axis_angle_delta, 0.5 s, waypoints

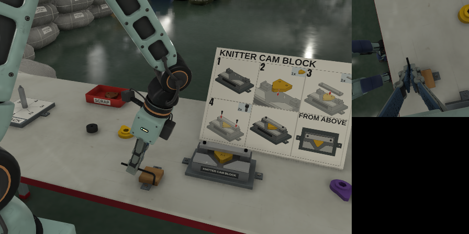R 353 -120 53, 3 34 -94, 100 -9 0, 3. Base. Camera -229 -340 530, 86 17 -48, 21 -98 3

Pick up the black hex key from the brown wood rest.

position: 1.4 -0.4 2.0; rotation: -0.99 0.13 0.05 4.2; gripper: 0.0
base: 0.0 0.0 0.0
